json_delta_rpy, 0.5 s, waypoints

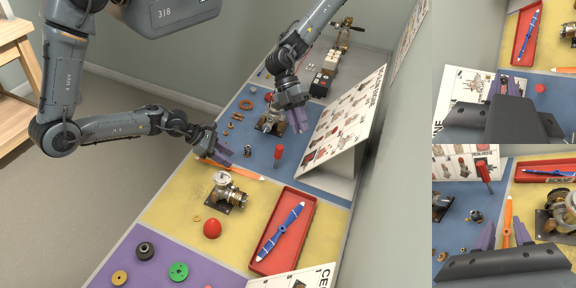R 264 11 57, 63 50 -59, 62 -79 0, 39. L 413 153 207, 72 -25 -65, -69 -28 -67, 16. Base. Camera 759 -510 838, -52 48 -71, 67 74 2

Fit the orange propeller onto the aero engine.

{"right": {"position": {"x": 2.7, "y": 3.1, "z": -32.6}, "rotation": {"roll": -0.1, "pitch": 0.0, "yaw": 0.6}}, "left": {"position": {"x": -0.1, "y": 0.0, "z": 0.0}, "grip": 0.00}, "base": {"forward": -0.1, "left": 0.1, "turn_left": 0.0}}
